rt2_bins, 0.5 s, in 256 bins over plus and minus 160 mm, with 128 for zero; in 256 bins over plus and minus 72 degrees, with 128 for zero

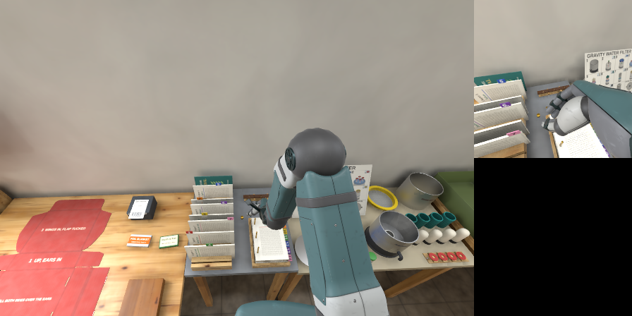R 505 197 239, 8 58 -81, 88 -42 -21, 13, tips 15 33 125, 21 61 125, 4 61 126. Base. Camera 21 185 1028, 71 11 -70, 15 -99 0

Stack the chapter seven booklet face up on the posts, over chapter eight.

0 129 175 99 97 123 180 220 128 128 128 128 128 128 128 128 128 128 128 128
